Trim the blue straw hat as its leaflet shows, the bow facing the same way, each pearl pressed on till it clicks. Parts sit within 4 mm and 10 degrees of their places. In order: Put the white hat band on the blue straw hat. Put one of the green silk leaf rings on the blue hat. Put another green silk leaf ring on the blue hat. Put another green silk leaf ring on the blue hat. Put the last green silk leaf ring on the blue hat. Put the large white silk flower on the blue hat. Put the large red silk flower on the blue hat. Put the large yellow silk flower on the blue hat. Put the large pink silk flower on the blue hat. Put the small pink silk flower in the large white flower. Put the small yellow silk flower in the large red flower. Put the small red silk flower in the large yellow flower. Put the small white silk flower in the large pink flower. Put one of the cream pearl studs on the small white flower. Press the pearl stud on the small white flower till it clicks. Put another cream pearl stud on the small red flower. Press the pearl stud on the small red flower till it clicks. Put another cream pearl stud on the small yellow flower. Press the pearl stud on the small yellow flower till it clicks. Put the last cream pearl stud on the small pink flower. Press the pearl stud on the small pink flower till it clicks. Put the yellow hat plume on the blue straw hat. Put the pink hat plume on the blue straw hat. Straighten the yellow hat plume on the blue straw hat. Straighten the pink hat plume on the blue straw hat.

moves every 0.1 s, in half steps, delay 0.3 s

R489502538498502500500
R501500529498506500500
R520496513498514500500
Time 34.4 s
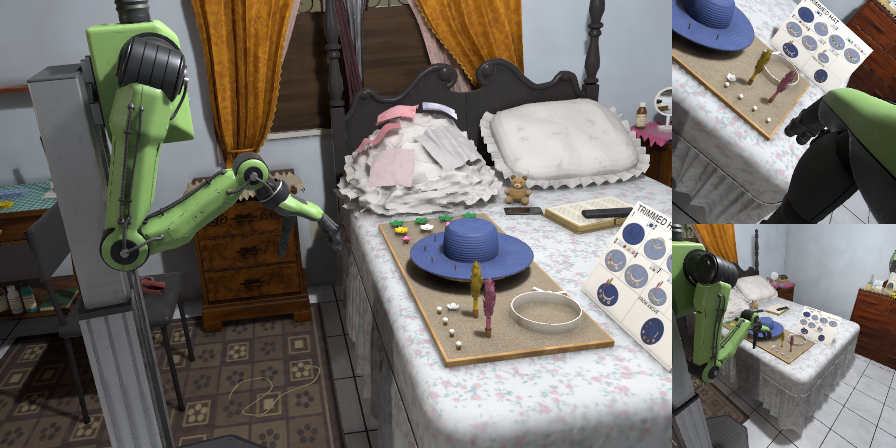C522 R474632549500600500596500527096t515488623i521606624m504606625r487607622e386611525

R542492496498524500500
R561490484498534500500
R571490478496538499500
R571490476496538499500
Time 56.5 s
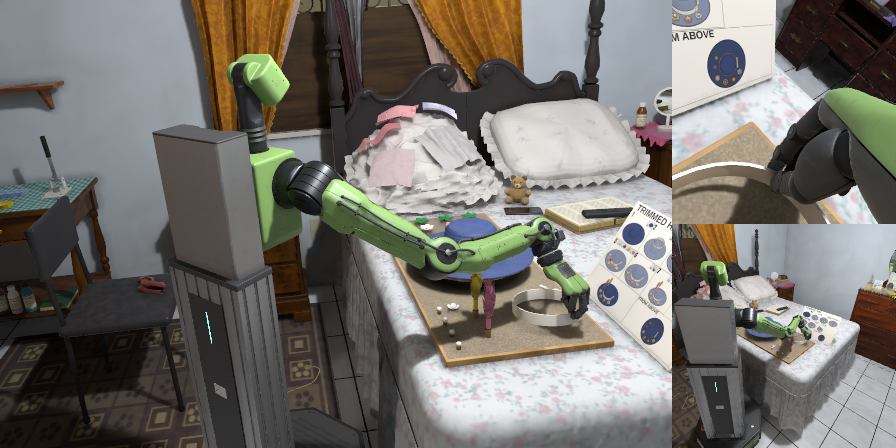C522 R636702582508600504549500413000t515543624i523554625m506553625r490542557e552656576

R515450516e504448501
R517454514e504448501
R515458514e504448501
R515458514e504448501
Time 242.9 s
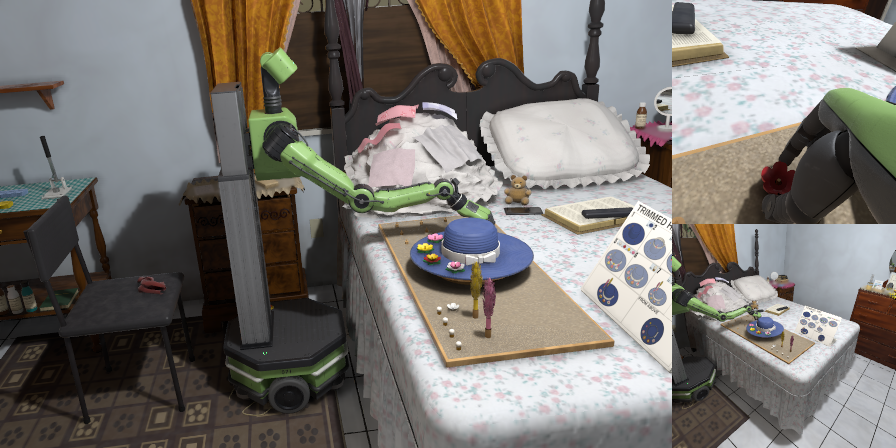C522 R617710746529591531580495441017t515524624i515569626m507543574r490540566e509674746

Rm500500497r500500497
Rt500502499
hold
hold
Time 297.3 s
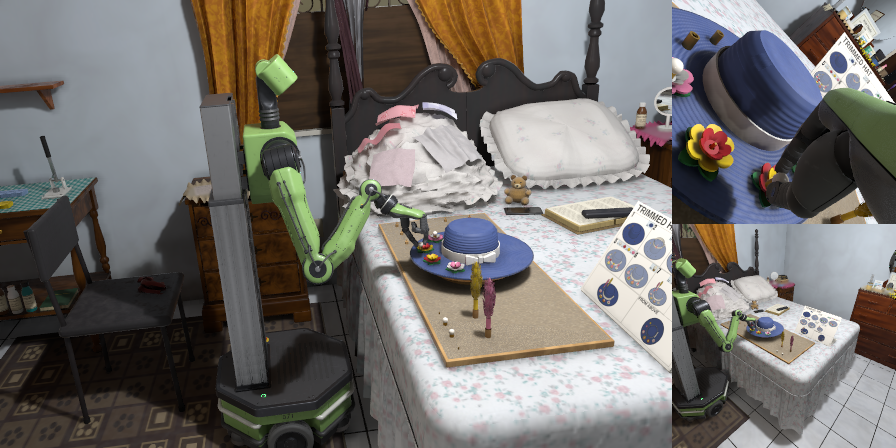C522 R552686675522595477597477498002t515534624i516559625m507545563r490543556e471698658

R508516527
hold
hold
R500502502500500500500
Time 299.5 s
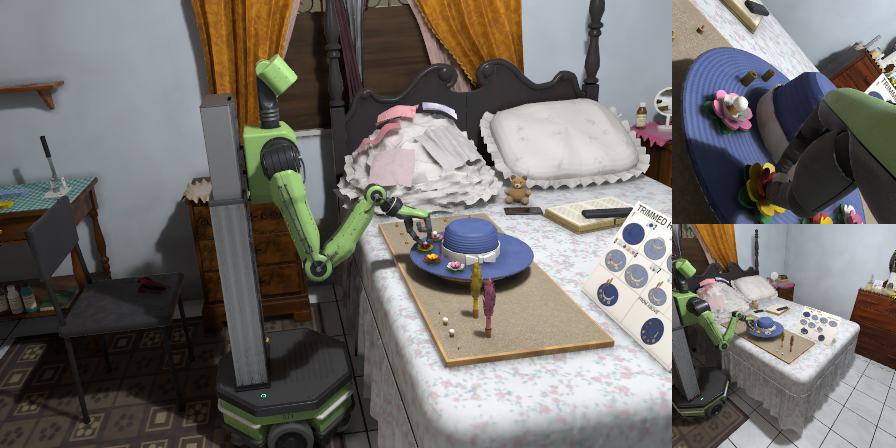C522 R556692688526595482596477516003t516534624i516559625m507545563r490543556e470703675

Rt500499500
Ri500502500m500500502r500499502
Rt500499500m500499505r500499505
R498500500t500499500m500499504r500498506
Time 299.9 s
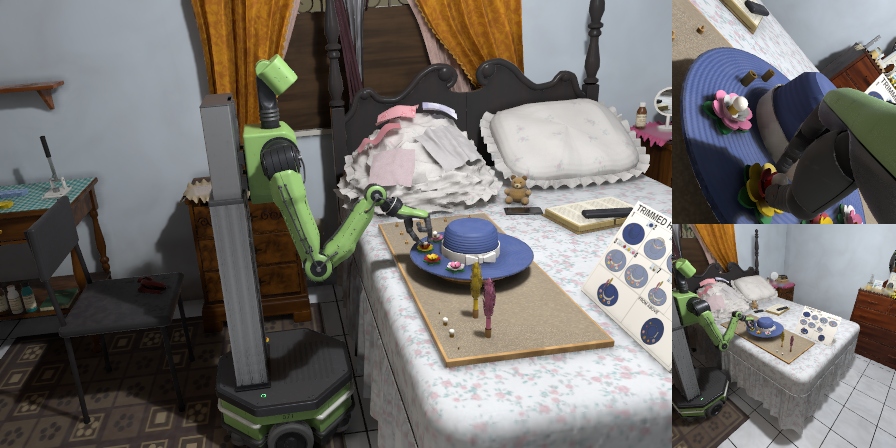C522 R556692688526595482596477516006t515532624i516561625m507545563r490543556e470703675

R499494498500502500500i499501500
R500488498t500499500m500500502r500499503
R500484500r500499503
R500486500m500500502r500500503
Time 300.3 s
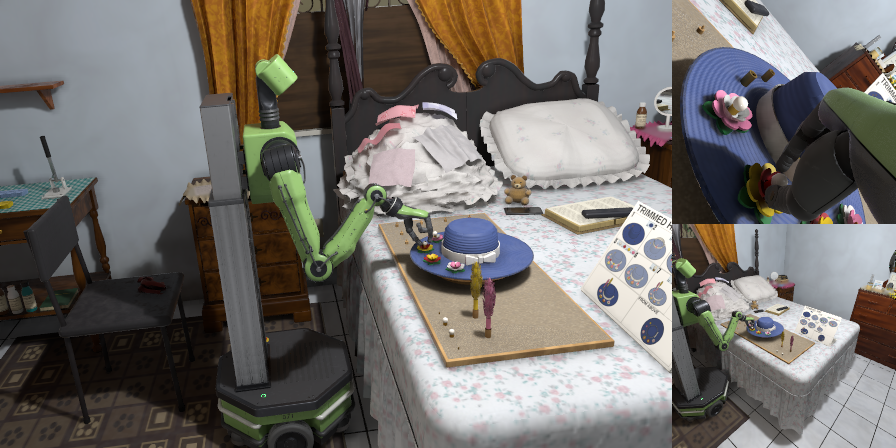C522 R556692688526595481596477516007t515531624i516563625m507544567r490542560e470703675

Rm500500502r500500503
hold
Rm499500502
Rm499500502
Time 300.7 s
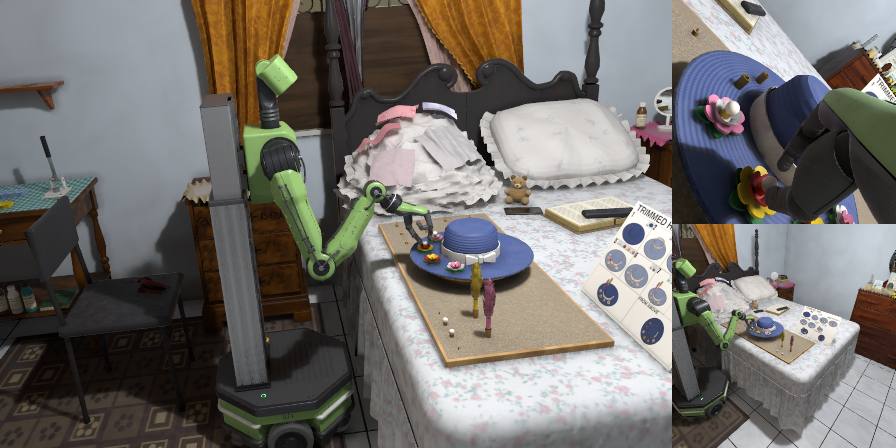C522 R556689688526595481596476515008t515530624i515563625m507544568r490540564e473702674

Rt500504500i501495500m499500504
Rm500500504
Ri501495500
Rt499503500i500495500
Rt499503500i500495500
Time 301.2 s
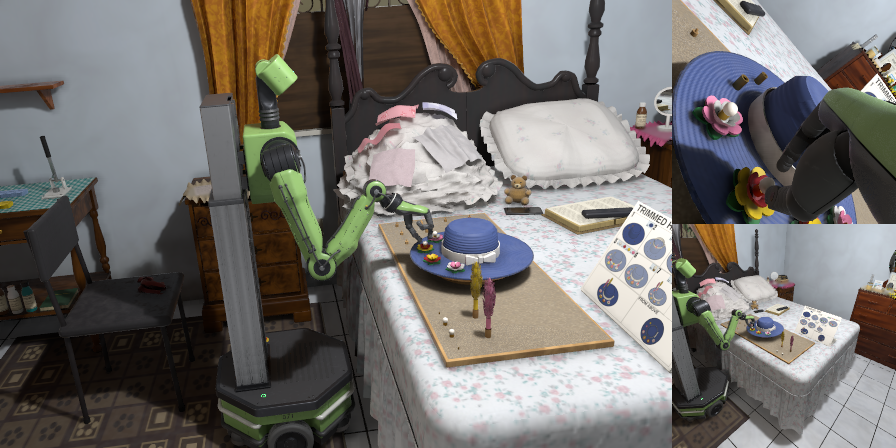C522 R556689688526595481596476515005t515532624i516561626m506543572r490540566e473702674

Ri500495500
Rt500503501i501495500
Rt500503501
Rt500504500i500497499
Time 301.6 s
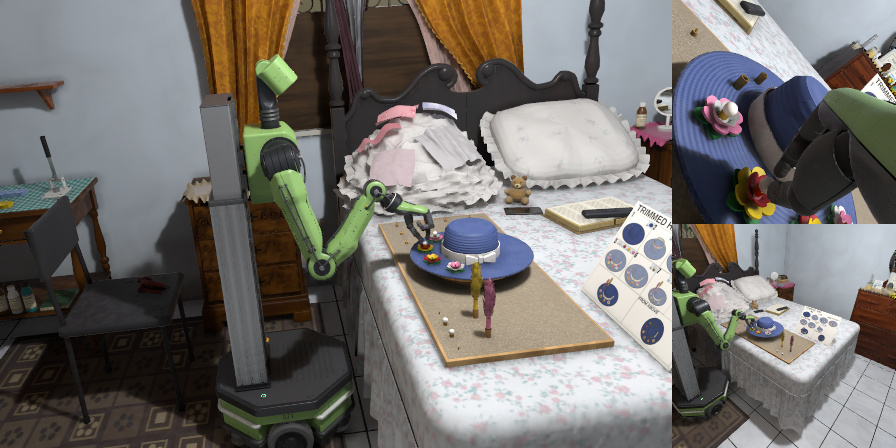C522 R556689688526595481596477515000t515536624i516555626m506543574r490540566e473702674

Rt500504499
R500506502t501509497i501491497m500500499r500500499
R502510500t502517493i503482493m500500497r500500497
R502516500t501509497i502489496
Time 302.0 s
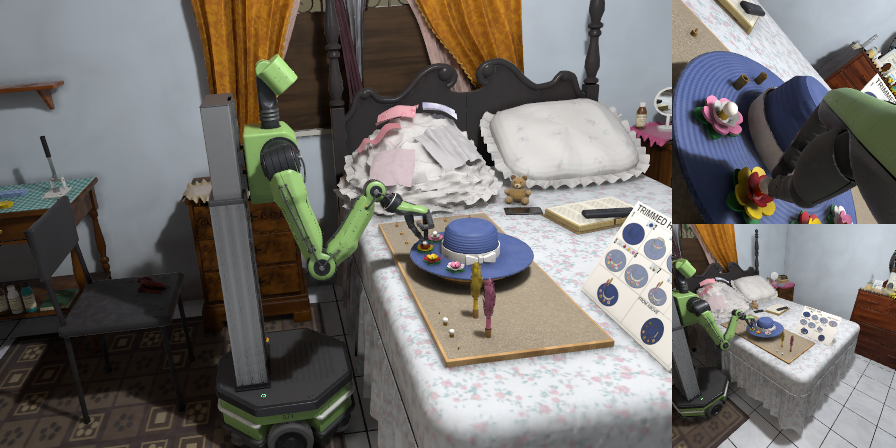C522 R556689688526595481596477515000t515539625i517552626m506543574r490540566e473702674

R502518500i501491497m500500497r500500497
R500522500t502510497i501489496m500500497r500500497
R502528500t502507498i501492497m500500497
R502528499r500501499
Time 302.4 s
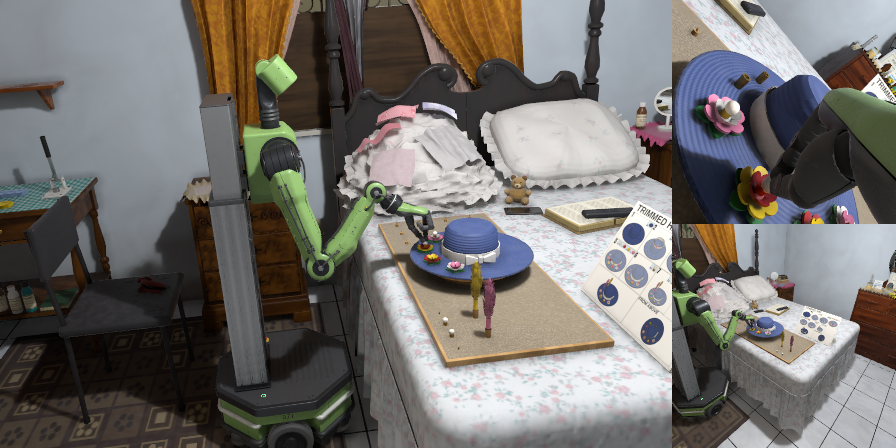C522 R556690688527595481596476515000t514541624i518550625m506543572r490540563e472702674

R502528499i501491497
R502522499t503509497i502490496
R502514499t503510497i502489496
R502504499t503511496i502487495
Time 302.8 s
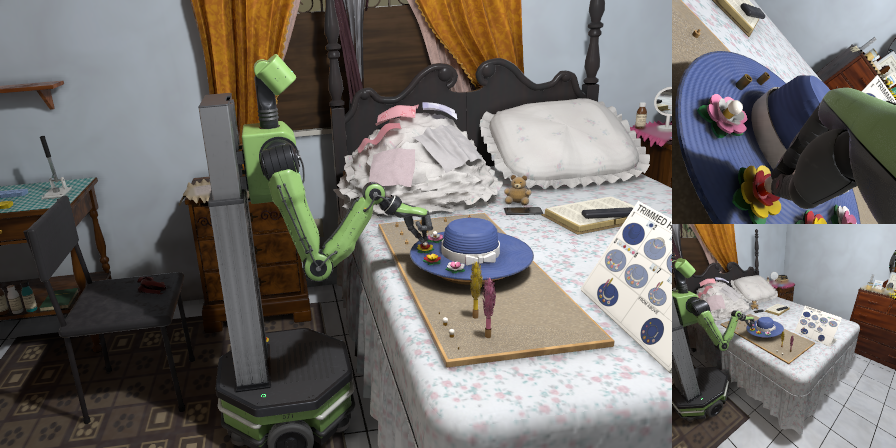C522 R555690688528594482596475515000t513541624i517550625m506543569r490541561e471702674

R502496499t503512496i502486494
R502494499t503511496i502488495
Rt503512496i503487495r500500499
Rt503513495i503486494m500501499
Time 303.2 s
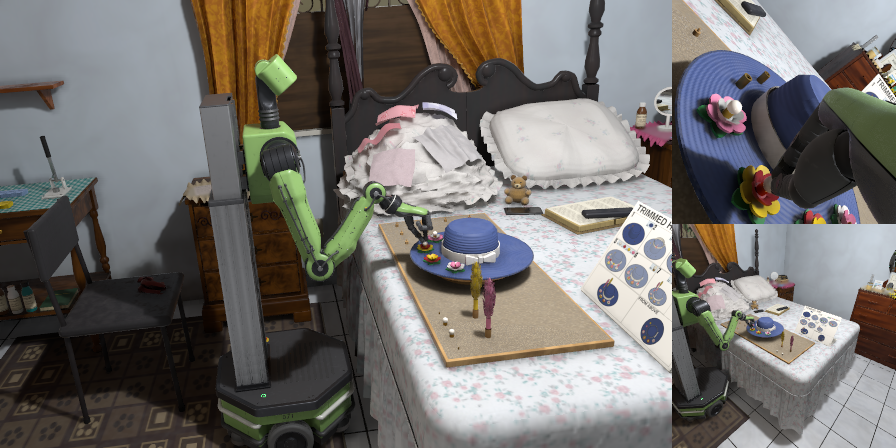C522 R556690688526595481596476515000t514541624i517551625m506543568r490541561e472702674

Rt503514495i503485494
Rt502515494i499484493r500500499
R501490496500504500500t503510496i495490495r499500500
R501472486500508500500t503494501i495503500m500499503r500499502
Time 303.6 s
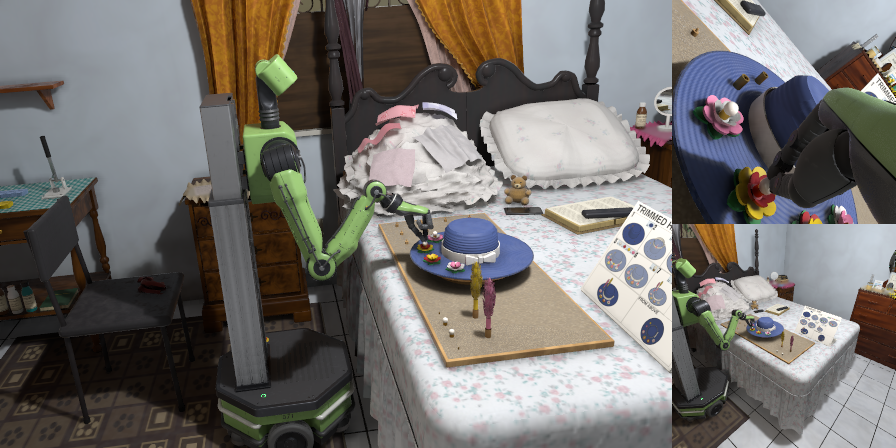C522 R556689688526595481596477515000t515542624i523548625m506544568r490541560e473702674

R502466464500516500500t506481503i497519502m500499505r500499505
R504476437500526500500t506477503i497526503m500500506r500499506
R505490419500534502500t505479503i497526503m500500504r500500504
R504502413500536502500t502489501i498513501
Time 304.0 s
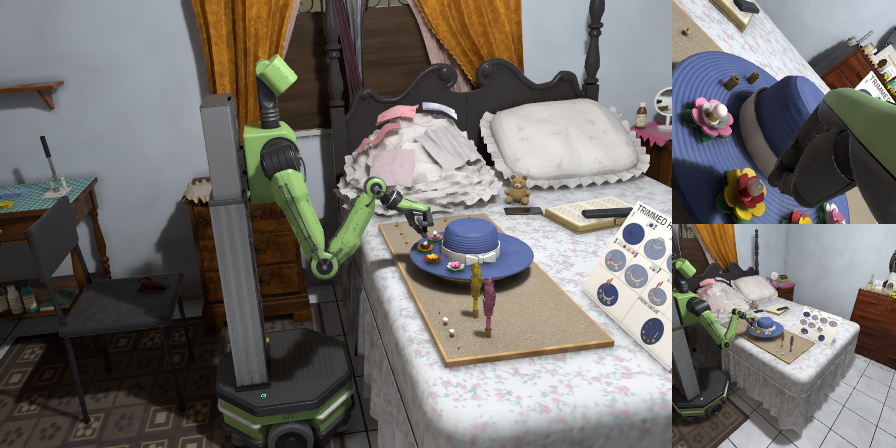C522 R556685686525595480597476511000t509545621i519544623m506544569r490541561e475701673

R504510413500538502500
R504514413500538502500
R506516415499536504500
R505518417501536504500
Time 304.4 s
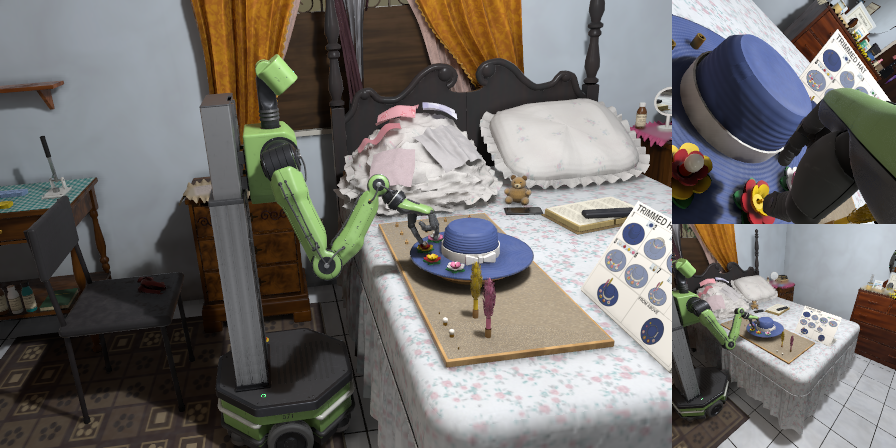C522 R556683669519595475597478489018t514524624i516570626m506543574r490540566e478696659

R505518419501536504500
R505518419501536502500
R505518419501536502500
R504518421501536502500
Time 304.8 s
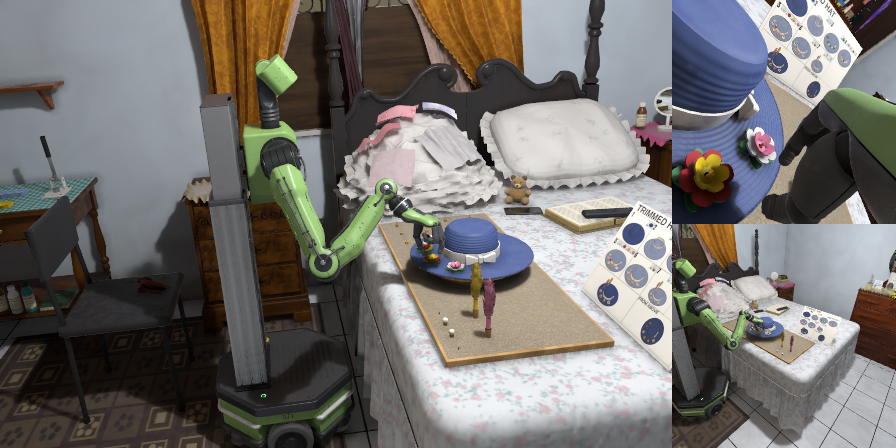C522 R557686652510596472591480464019t515523624i515570626m506543574r490540566e477689646

R504516421501536504500
R506516423501536502500
R506518421501536502500
R505518419501536502500
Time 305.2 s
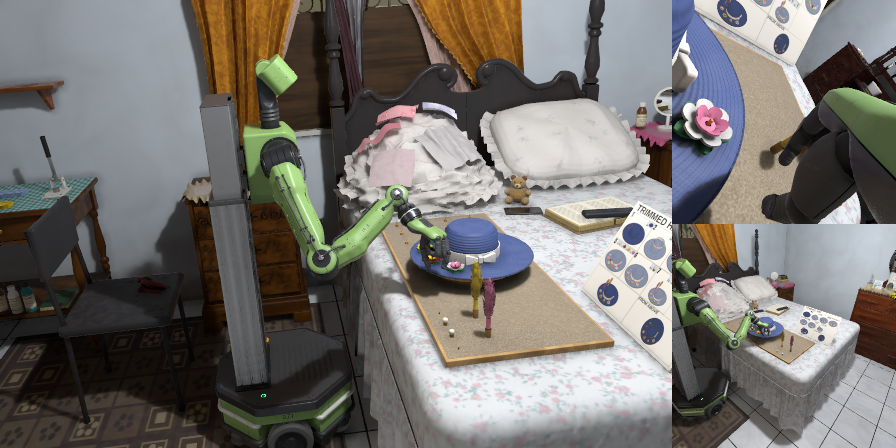C522 R557690636501596472579483441019t515523624i515570626m506543574r490540566e477683638

R503518417501536502500
R504520413501536502500
R505522407501536502500
R505524400502534500500
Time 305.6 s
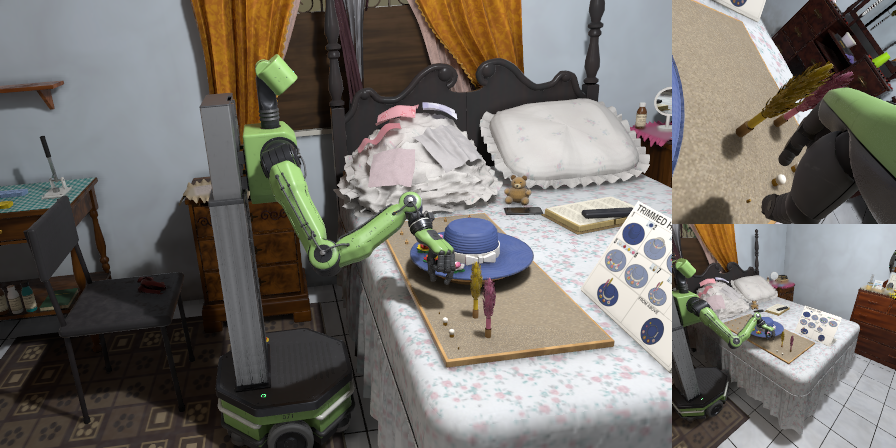C522 R558693619491596475562485423019t515523624i515570626m506543574r490540566e479679634

R503528398500530500500
R503532398500522500500
R502540412500514500500
R502550441500504500500
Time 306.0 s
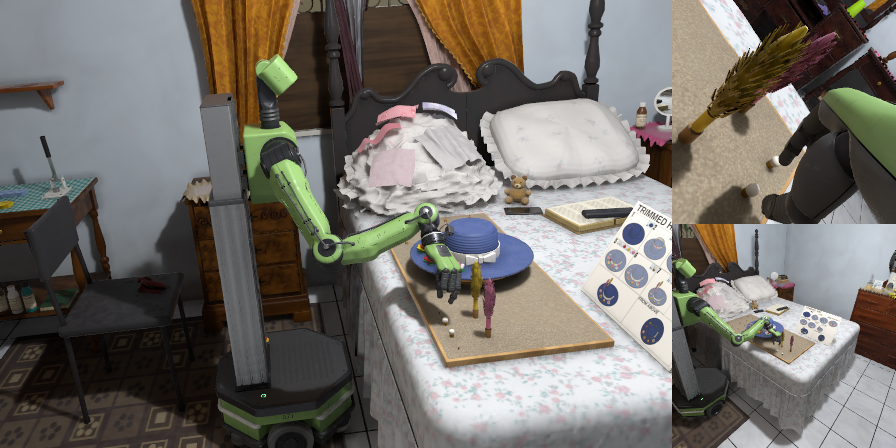C522 R558697600484597480541488409019t515523624i515570626m506543574r490540566e483674631

R501554469498496500500
R500546490498492500500
R500532498498494500500
hold
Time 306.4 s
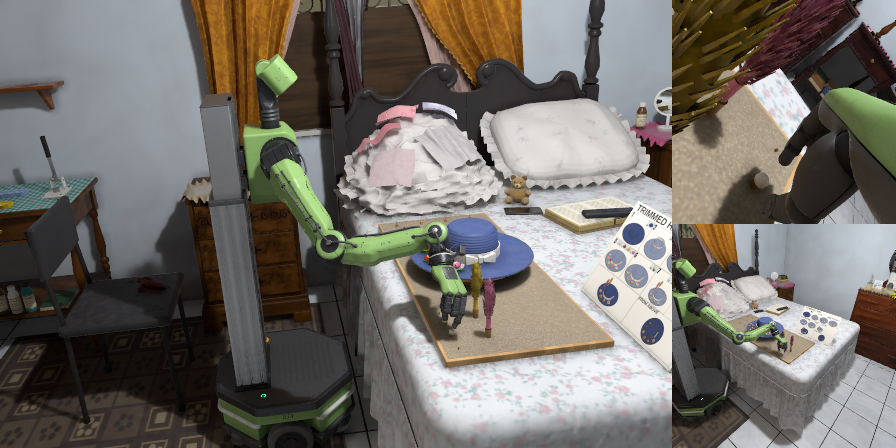C522 R558706585482597482533489406019t515523624i515570626m506543574r490540566e486670630

hold
R501502502
R501502502500500500500
hold
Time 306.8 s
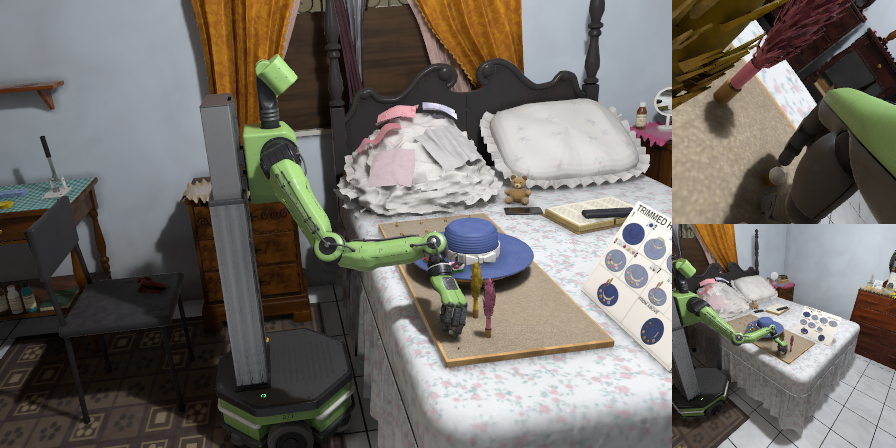C522 R558711584483597481536488408019t515523624i515570626m506543574r490540566e484672631

R502502500
hold
R502502500
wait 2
R506504499500498500500t500504499i500496499
R509504496500496500500t501513497i501488497m500500498r500500499
Rt500504499i500497499m500501500r500499500
R504502499t501511498i501490498m500500498r500500498
Rt500497502i499503502m500500501r500500501
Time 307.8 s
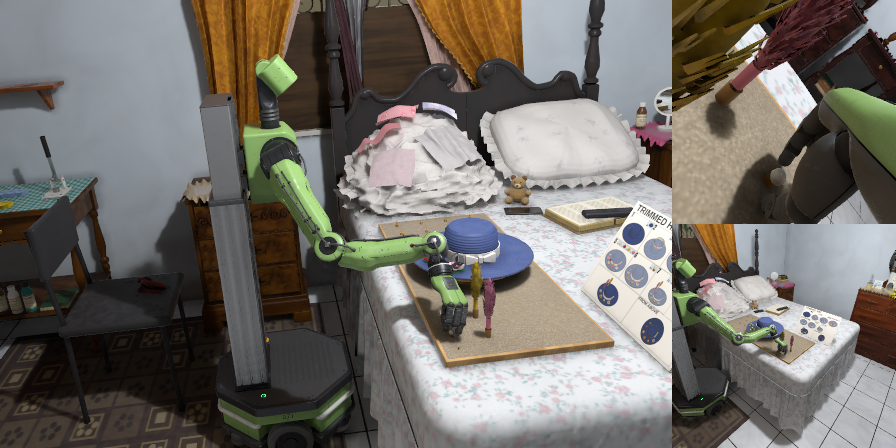C522 R559711584483597481537489408016t515525624i516568625m506543574r490540566e484672631

Rt500503500i500497500r500501500
Rt501511496i502489496m500500498r500501498
Rt502520494i503480493m500500497r500500497
Rt501514496i502487496m500500497r500500497
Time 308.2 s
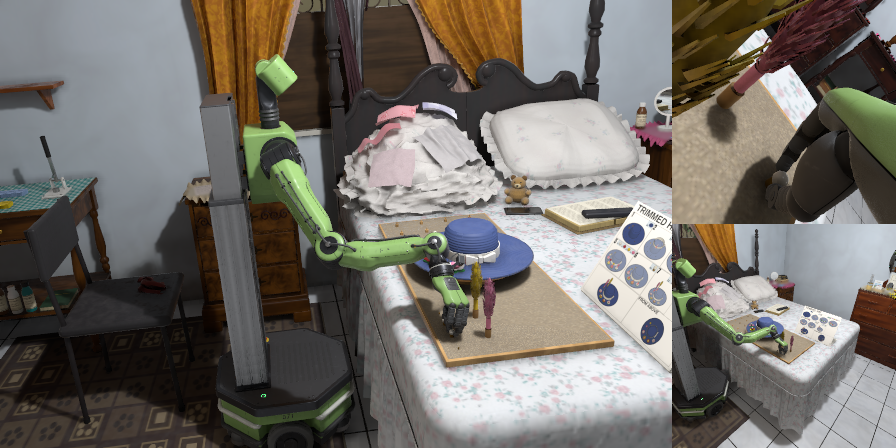C522 R560711583484597481538489408006t515531624i516562625m506543573r490540565e485672631

Rt501511497i501491497m500500497r500500497
Rt501509497i501492497m500500497
Rt500508498i500493498m500500497r500500497
Rt500507498i500494498m500500497r500501497
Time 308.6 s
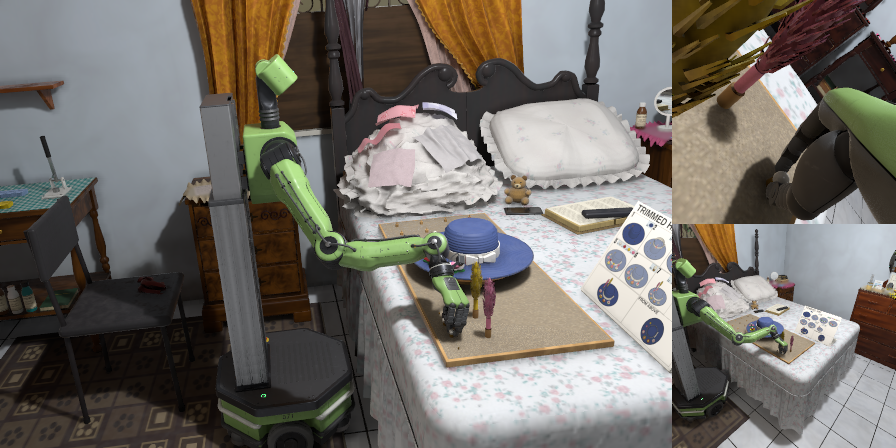C522 R560711583484597481538489408002t516534623i517558624m506543570r490541562e485672631

Rm500500497
Rt500509498i501493498m500500497r500501497
Rm500500497r500501498
Rt500508498m500501498r500501498
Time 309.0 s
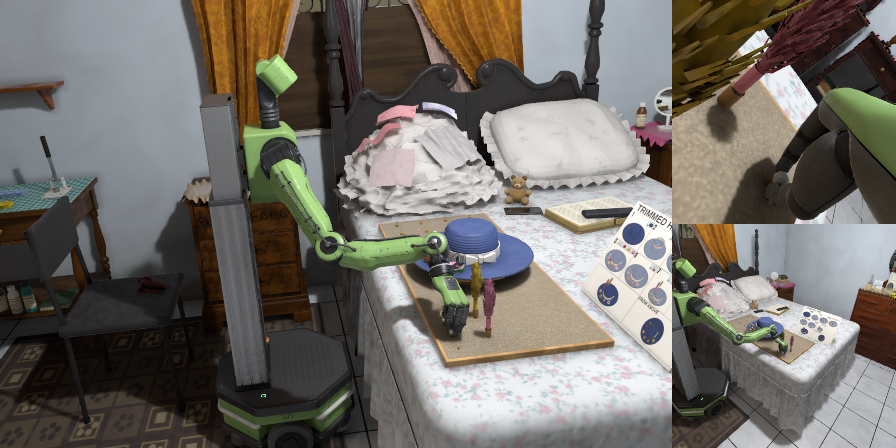C522 R560711583484597481538489408003t516534623i516559624m507544567r490541559e485672631

hold
Rm500501499
Ri501494498
hold
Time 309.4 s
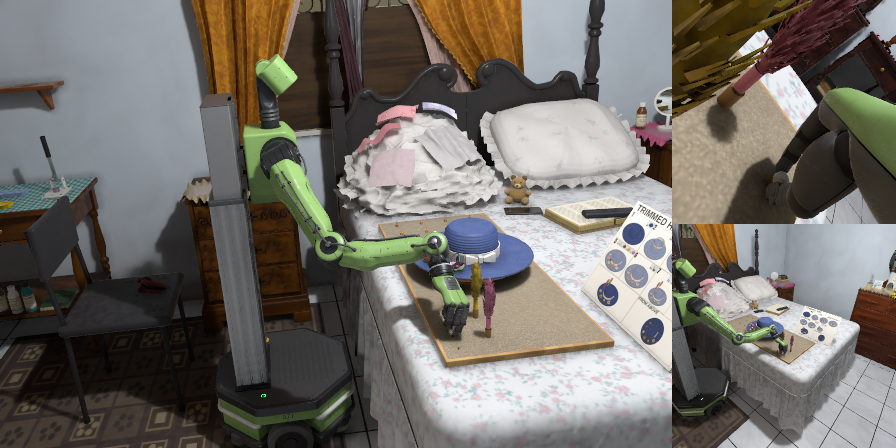C522 R560711583484597481538489408003t515534624i516559624m507544563r490543556e485672631

hold
R501482502500502500500
R502460511500506500500
R502446537500502500500
R500450570500496500500
R497460592500488500500
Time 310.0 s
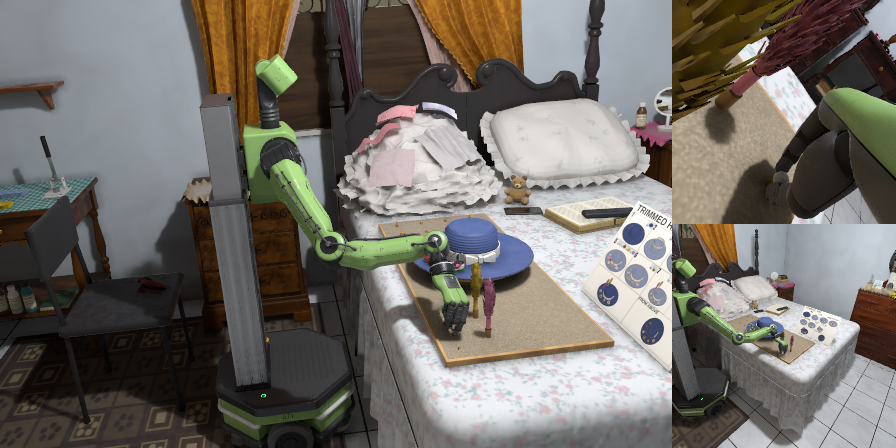C522 R560708584483597481537488408003t515534624i516559624m507545563r490543556e485671631

R497470600500480500500
R498478604500472500500
R498484604501468502500
R499488600501466502500
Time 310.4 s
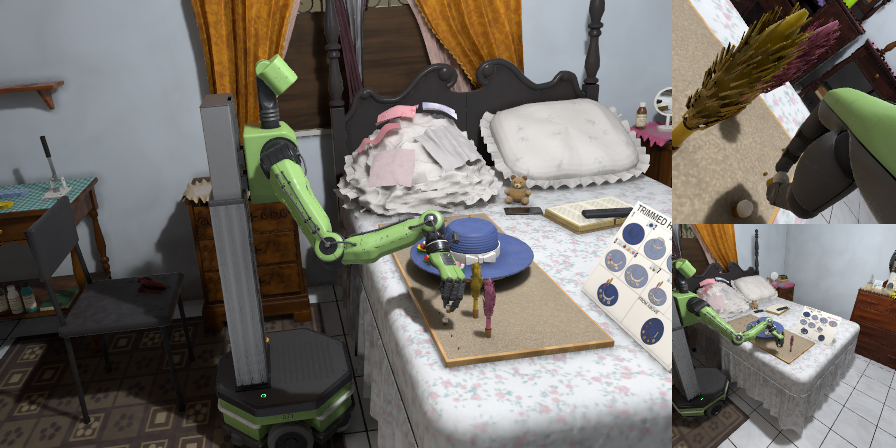C522 R560699598485597480541488410003t515534624i516559624m507545563r490543556e484672631

R498492594502466500500
R499494590500464500500
R498494588502464500500
R501492584502464500500
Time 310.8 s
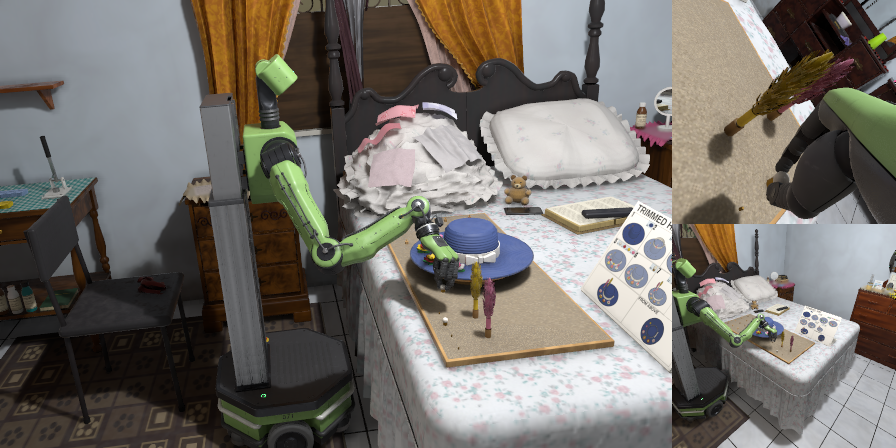C522 R559695618489597477560488421003t515534624i516559624m507545563r490543556e482677634

R499494584502466500500
R499494582500466500500
R499494582500464500500
R500492580500464500500
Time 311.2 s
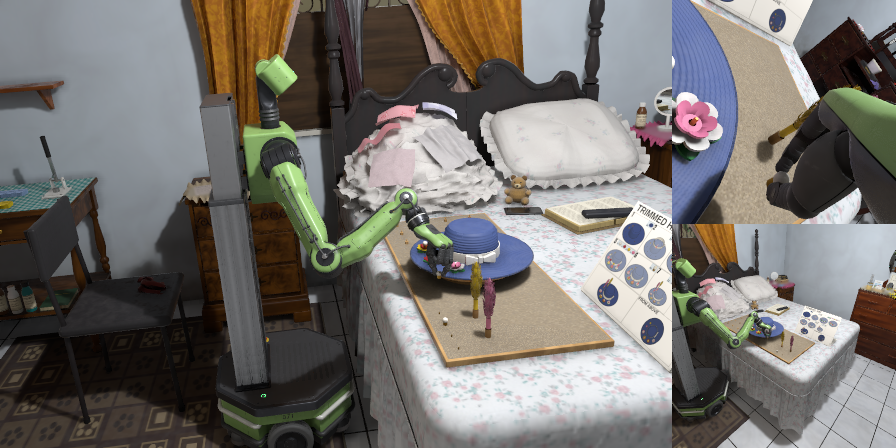C522 R559692635495597475578488439003t515534624i516559624m507545563r490543556e480683639

R498492580500466500500
R498492578500468500500
R499494574500470500500
R500496560500474500500
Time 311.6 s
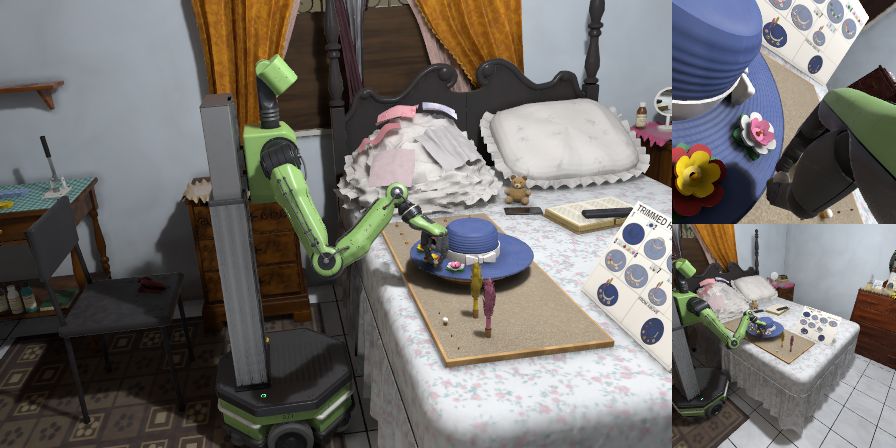C522 R559691651502597474591488460003t515534624i516559624m507545563r490543556e480688646

R500500545500482500500
R498502526502490500500
R499502512
hold
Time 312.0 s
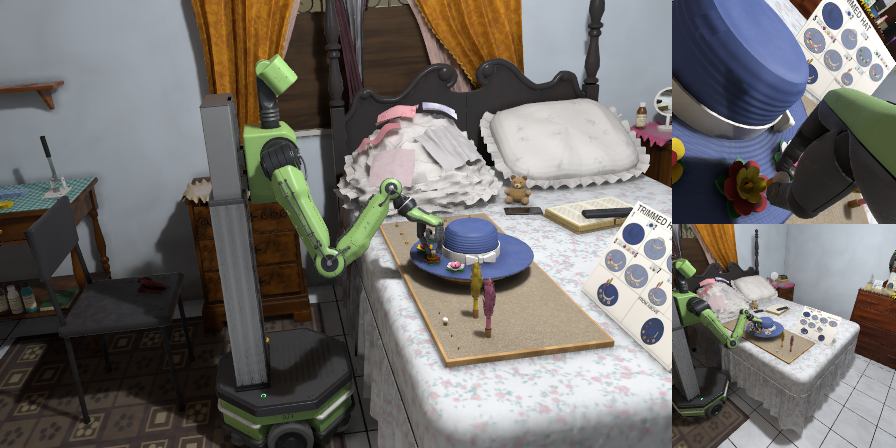C522 R559689664507597475597488479003t515534624i516559624m507545563r490543556e481693656

hold
hold
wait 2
R498502501
hold
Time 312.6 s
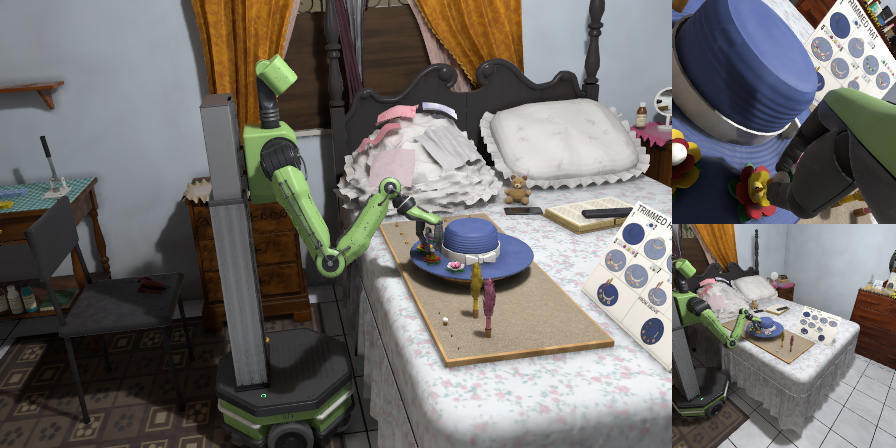C522 R559689666507597476598488481003t515534624i516559624m507545563r490543556e482694658

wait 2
R500508502
R498516501500498500500
R498520501
R500518502500498500500t502508497
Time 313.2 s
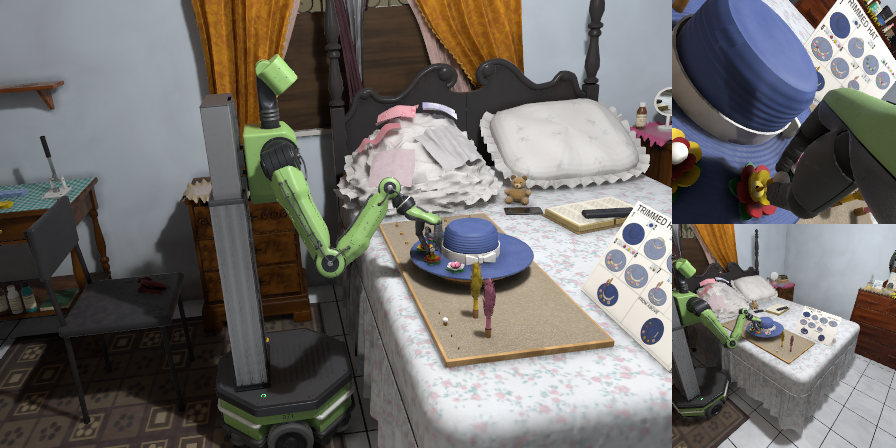C522 R559689666507597476598488481003t515534624i516559624m507545563r490543556e481694658

hold
R500508502
hold
Rt500507498i501493498
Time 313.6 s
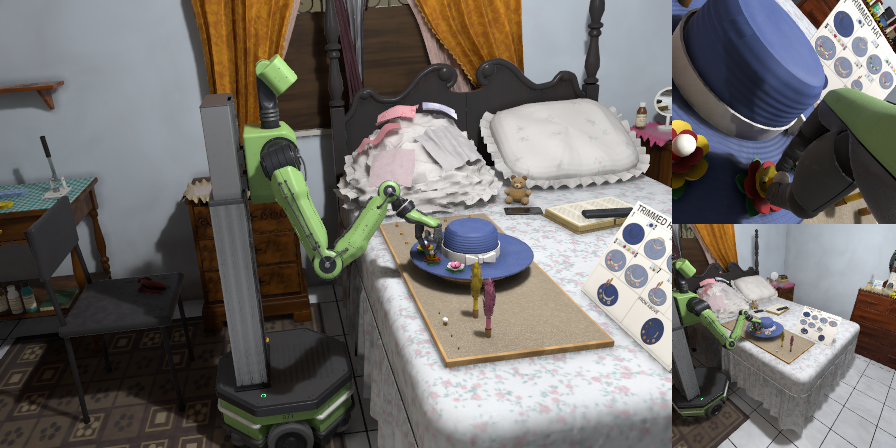C522 R558691666508597476598488482003t515534624i516559624m507545563r490543556e479695658

hold
hold
Rt500504499i501496499
Rt501500500i500499500
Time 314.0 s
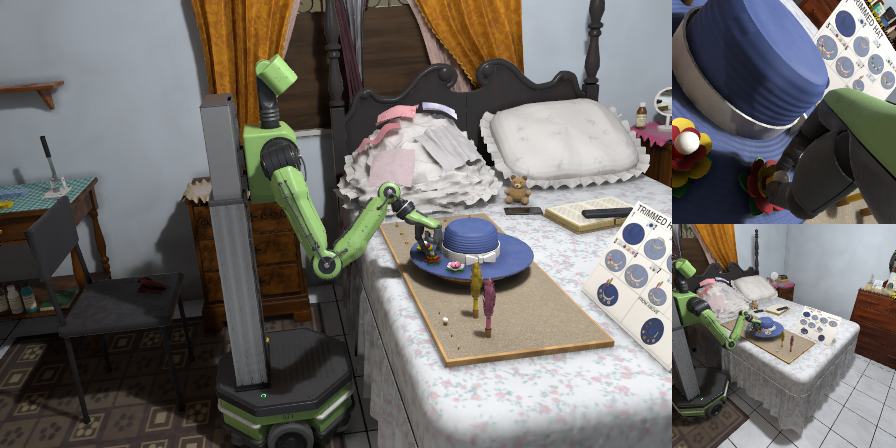C522 R558692666508597476598488483003t516535623i516560625m507545563r490543556e479695658

R500498500t500499500i500501500
R500492498500502500500
R500488498
R500484500500502500500
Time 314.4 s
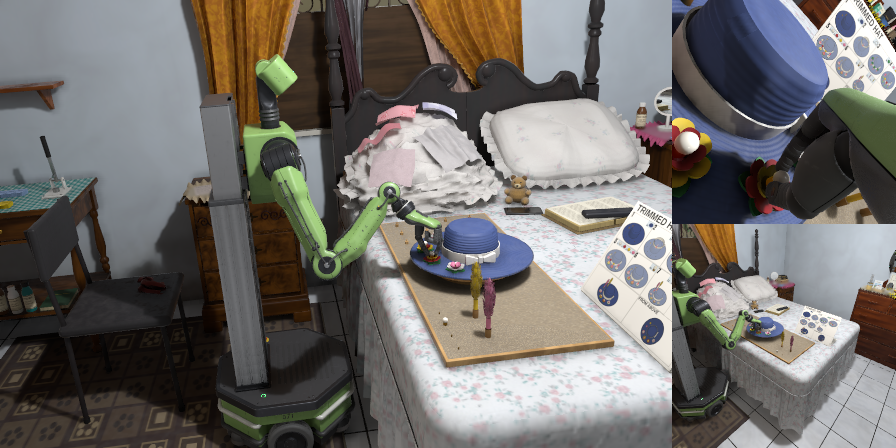C522 R558692666508597476598488483003t516534623i516560625m507545563r490543556e479695658

R500486500
hold
R500500500t500501500
hold
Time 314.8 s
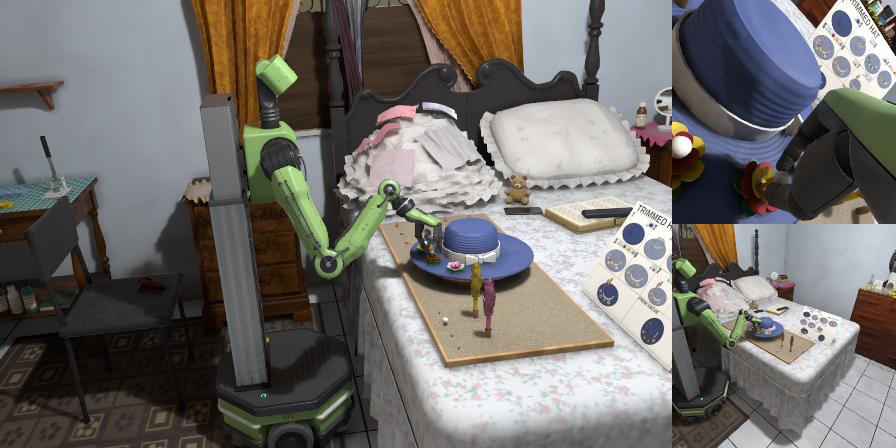C522 R558690666507597476598488481005t516533623i516561625m507545563r490543556e480694658

hold
Rt499500501i500500501m500499508r500498507
Rt499497501i500498501m500499512r500497510
Ri500497501
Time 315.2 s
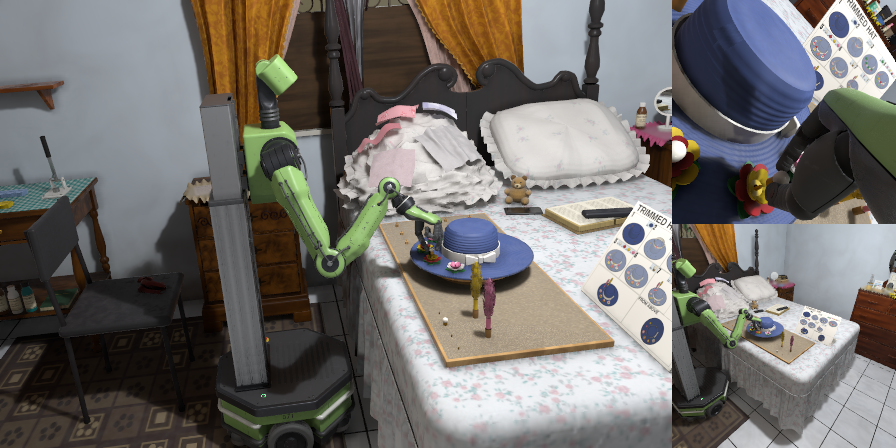C522 R558688666507597476597488481005t516533623i516561625m507545563r490543556e481694658

Rt499498500i500494500
Ri500493500
Ri501493500
Rt500501500
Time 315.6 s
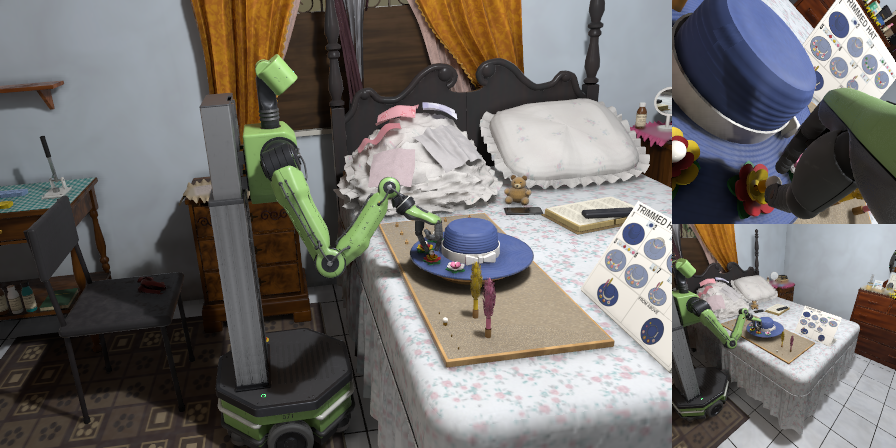C522 R558688666507597476597488481005t516531624i516560626m507544573r490540565e481694658

Rt500507499i501494498m500500499
Rt500505500i500498499m499500500
Rt500504500
Rt500504500
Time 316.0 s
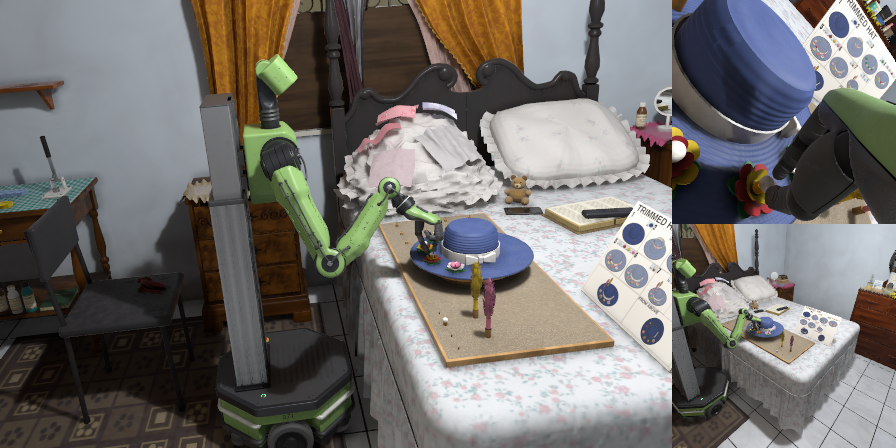C522 R558688666507597476597488481003t515531624i516553626m507544575r490540566e481694658

Rt500505500
Rt500505500
Rt500506500
Ri500502501
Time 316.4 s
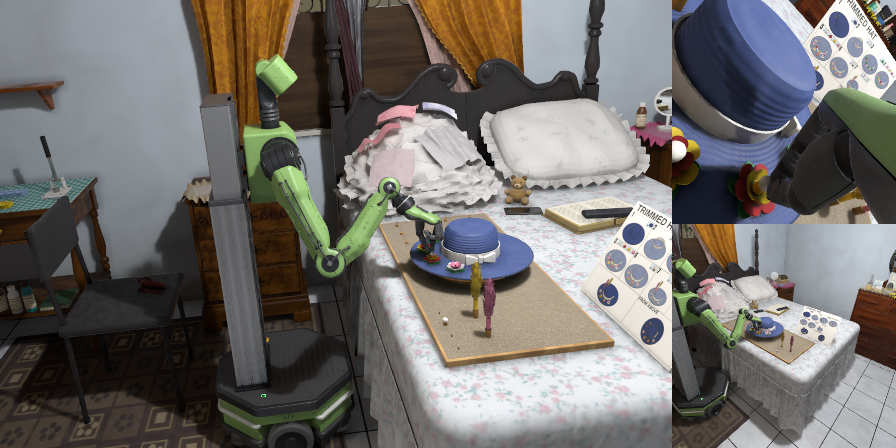C522 R558688666507597476597488481000t515535624i517548624m506544574r490540566e481694658

Rt500504499i500501500
Rt500502499i500501500
Rt500504498i500497499m501500499
Rt501502499i500501500
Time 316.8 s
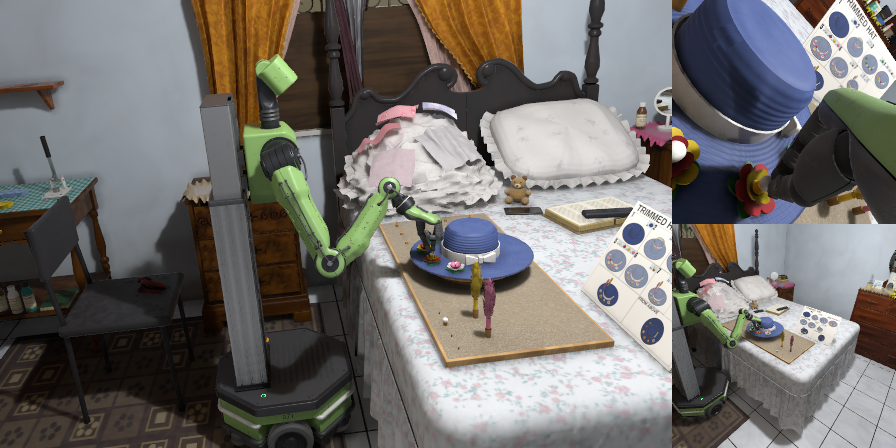C522 R558688666507597476597488481000t515538625i517550625m506544574r490540566e481694658

Rt501504499i500499500
hold
Rt500505499m500500499r500500499
Rt501506498i501496498m500500498r500501498
R500506502m500500497r500500497
R500512502m500500497r500500497
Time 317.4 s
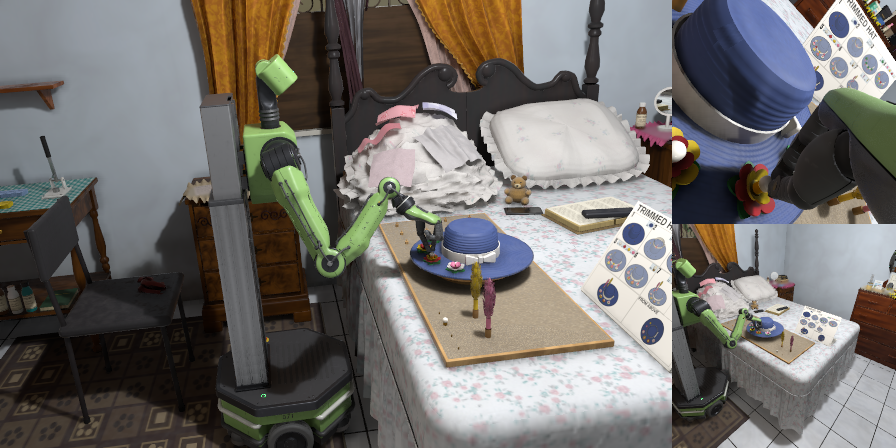C522 R558688666507597476597488481000t515538625i517550625m507544574r490540566e481694658

R500518500m500500497r500500497
R500518500500498500500t501507498i501493498r500501498
R500522500t502515494i503481492
R500526500500498502500t502513496i503483494m500500499
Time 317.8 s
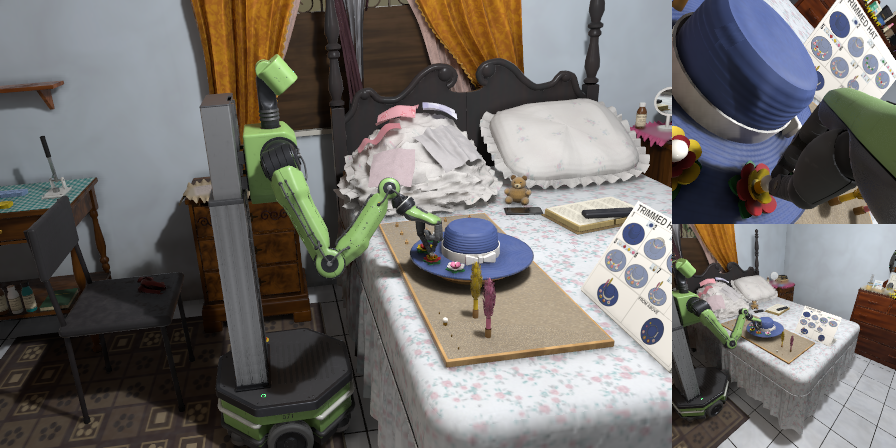C522 R558689666507597476597488481000t515540624i517551625m507544571r490540563e481694658

R500528498t502512496i502485494r500500499
Rt502508498i502489496
R500518498t502509497i501488495
R500510498501502504500t502507498i497491496m500500501r500500501
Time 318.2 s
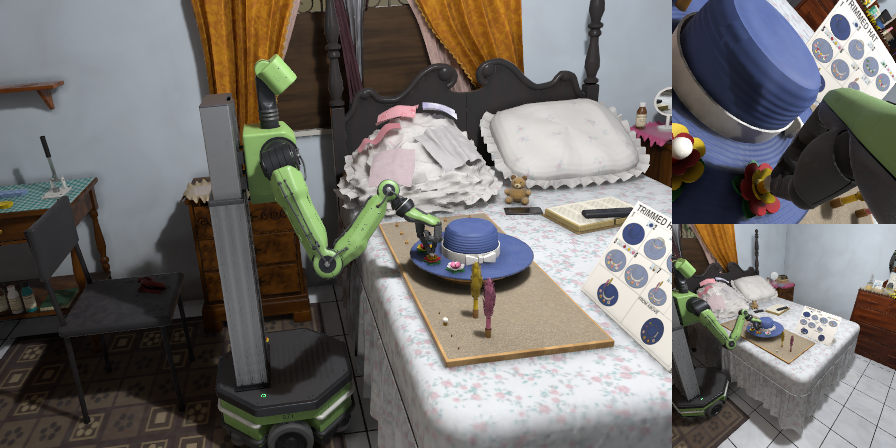C522 R559690666509597476598487483000t514540624i517550625m507544569r490541561e479694658

R499502496
R499492496500504502500t504508498i502490496r500500502
R499492498
Ri501494498
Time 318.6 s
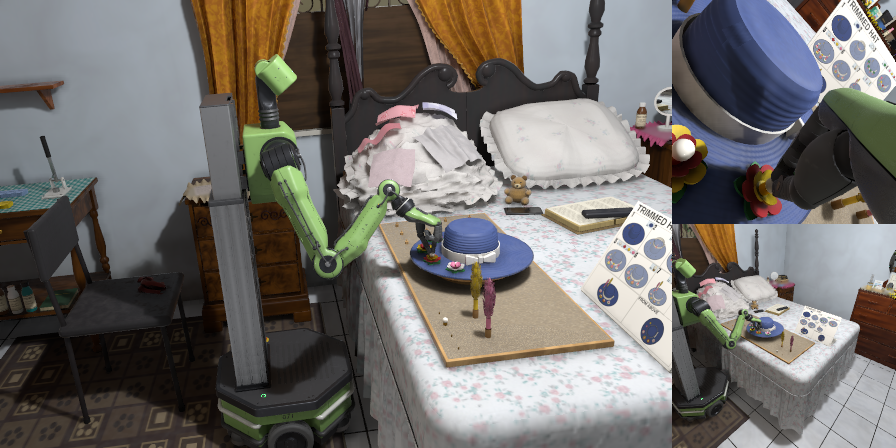C522 R559690667508597476598487483000t512540624i517549625m507544568r490541560e480694658

Rt503510497i501493497
R500502500500500500500t503511497i501491497r500500499
Rt504511496i502490496
R500494492500506500500t504506498i501495498r501500500
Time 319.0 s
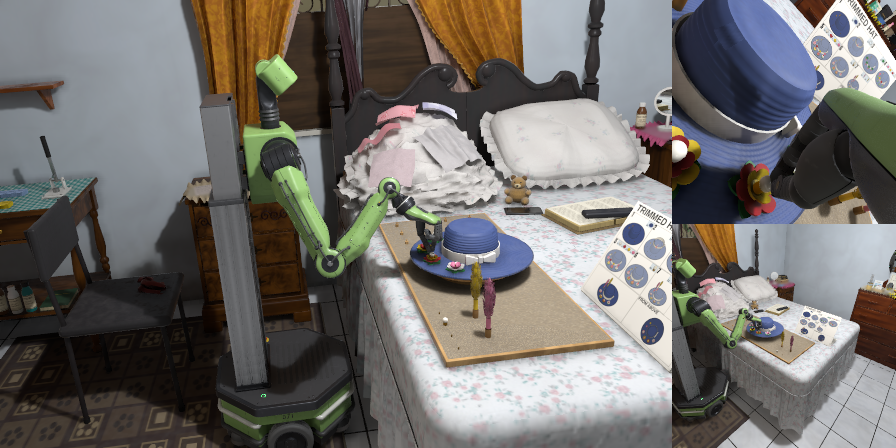C522 R558689666507597476597488481000t513540624i517549625m507544569r490541562e481694658

R501484480500512500500t503494500i499508501m500500503r500499503
R501488459500520500500t502484501i497519501m500500505r500499504
R502500441500528502500t502483500i498519500r500499504
R502510431501534502500r500500502
R502514429501536502500
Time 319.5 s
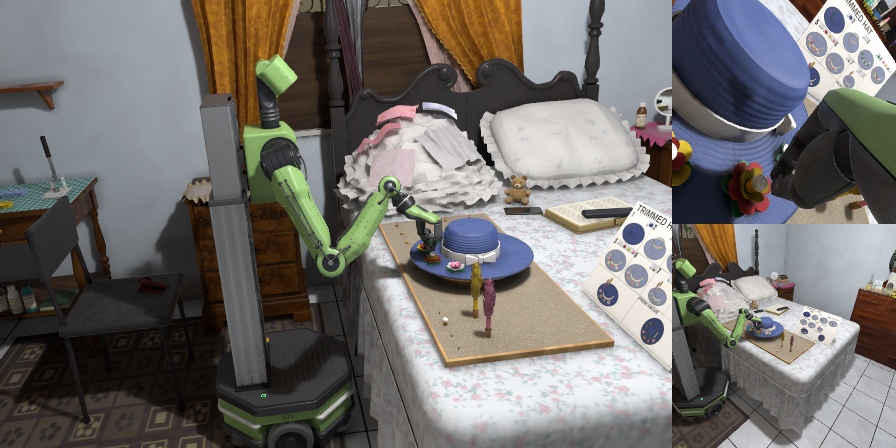C522 R558687664506597476597488477000t513540624i518551625m507544570r490541562e482692657

R500516430501536504500t500498500i499502500
R499516432501534504500
R501516434501534502500
R501516434501534502500
